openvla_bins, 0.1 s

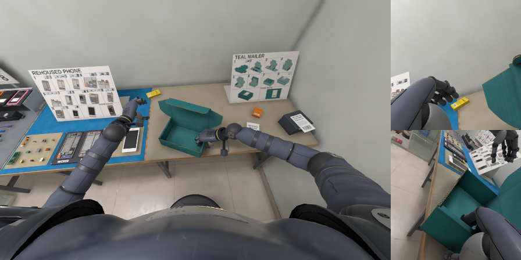R 45 87 735, -10 52 85, -95 -30 7, 27, tips 15 25 124, 21 65 125, 4 68 125, -13 63 122, -28 63 109. L -256 -103 677, 29 -7 95, 20 98 0, 62, tips 15 -8 124, 21 -85 126, 4 -85 125, -13 -86 122, -27 -88 110. Base. Head 1 57. Camera 1507, 0 -54 -84

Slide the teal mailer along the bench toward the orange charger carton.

128 128 128 128 128 128 51 127 129 128 128 127 128 128 127 128 128 127 128 128 127 128 128 128 128 128 128 128 165 128 128 128 128 128 128 128 128 128 128 128 128 128 128 128 128 128 128 128 128
